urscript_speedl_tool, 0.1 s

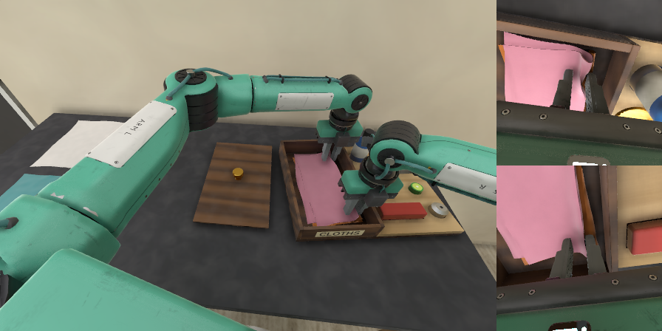R 259 474 306, -2 100 0, 100 2 4, 18. L 248 476 497, 1 100 1, 100 -1 3, 18. Base. Head 20 46. Camera 516, 0 72 69, 100 0 0

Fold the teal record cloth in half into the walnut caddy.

speedl(in_tool([-0.001, -0.001, -0.068, 0.00, 0.00, 0.00]), a=5) # right
rq_move(213) # right
speedl(in_tool([0.004, 0.003, -0.068, 0.00, 0.00, 0.00]), a=5) # left
rq_move(213) # left
set_base([0.000, 0.000, 0.00])
set_head([0.00, 0.00])
